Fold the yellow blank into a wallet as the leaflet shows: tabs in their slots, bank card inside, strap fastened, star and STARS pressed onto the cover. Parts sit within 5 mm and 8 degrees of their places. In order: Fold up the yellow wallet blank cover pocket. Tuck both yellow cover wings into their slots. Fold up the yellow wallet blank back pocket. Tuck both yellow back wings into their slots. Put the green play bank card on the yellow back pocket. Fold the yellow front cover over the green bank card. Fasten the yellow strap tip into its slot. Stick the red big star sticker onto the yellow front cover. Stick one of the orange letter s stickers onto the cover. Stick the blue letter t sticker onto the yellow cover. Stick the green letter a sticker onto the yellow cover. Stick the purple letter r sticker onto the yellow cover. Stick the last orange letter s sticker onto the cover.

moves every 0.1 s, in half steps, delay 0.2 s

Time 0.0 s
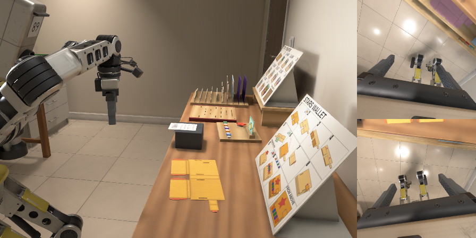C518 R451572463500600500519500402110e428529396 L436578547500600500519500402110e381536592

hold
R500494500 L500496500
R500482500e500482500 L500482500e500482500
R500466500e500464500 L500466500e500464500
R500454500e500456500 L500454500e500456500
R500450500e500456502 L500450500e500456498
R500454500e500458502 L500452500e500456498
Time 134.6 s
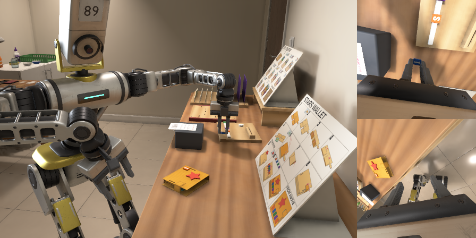C518 R465602414527591532441542431070e379551384 L546610525500600501598500479019e514560587

L436500401500522500500e549478429
L436500401500522500500e549476421
L436500401498522500500e546480411
L436500401498522500500e541478406
L436500401500522500500e535476397
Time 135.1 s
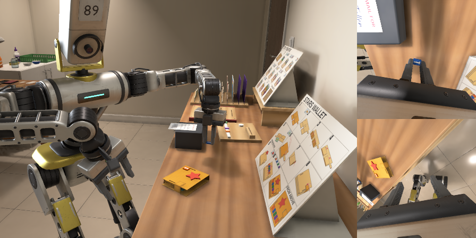C518 R465602414527591532441542431070e379551384 L529610498500600501591500459019e528555567

L439500403500522500500
L441504407498522502500
L445508414498520502500
L456510430498516500500
L467510449498512500500
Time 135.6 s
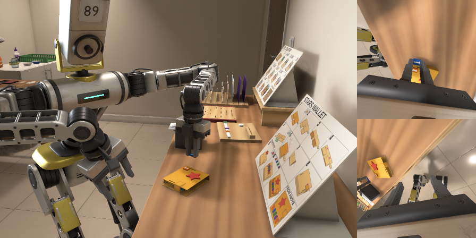C518 R465602414527591532441542431070e379551384 L512611472500600501581501441019e534551537

L483506472
hold
hold
hold
hold
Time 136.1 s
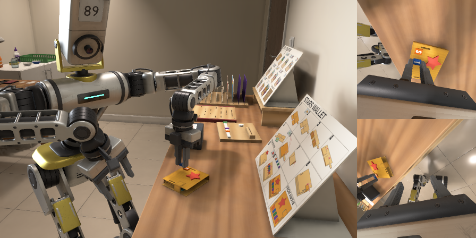C518 R465602414527591532441542431070e379551384 L506612462499600500576500435019e534551529

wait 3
L500516502
L498528502500502498500
L498528502
L500518500
L500510500
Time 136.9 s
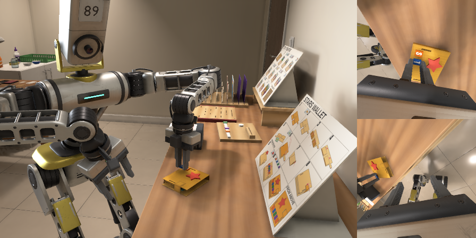C518 R465602414527591532441542431070e379551384 L506616463500600500576500435019e534553529

L500504500500500500510
L500500500500500500507
hold
hold
L500498500
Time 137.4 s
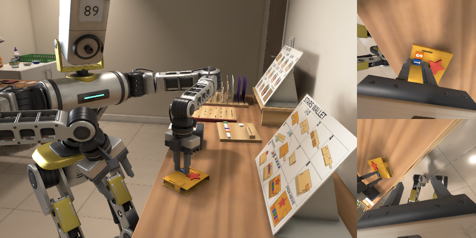C518 R465602414527591532441542431070e379551384 L506618463500600500576500435026e534554529

L503492504
L505486505
L503488504
hold
hold
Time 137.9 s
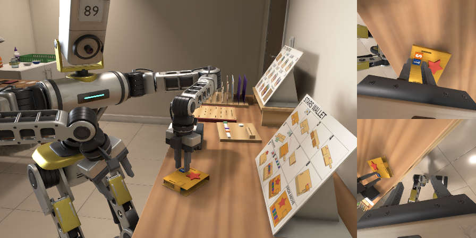C518 R465602414527591532441542431070e379551384 L507616464500600500576500435026e534553530

L500500500500500500474
hold
hold
hold
hold
